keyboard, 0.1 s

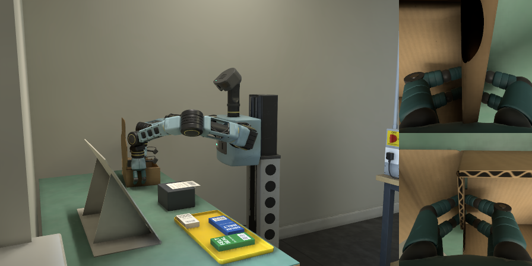R -329 435 1826, -18 98 -5, 29 0 -96, 0, tips 17 -10 128, 19 5 125, -19 5 124, -19 -9 125. L -284 453 1606, 0 100 1, 28 1 -96, 4, tips 19 13 107, 19 -7 107, -19 -7 107, -19 13 106. Base. Camera 456, 0 13 99, 100 1 0

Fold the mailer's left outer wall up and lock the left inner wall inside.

L> x4
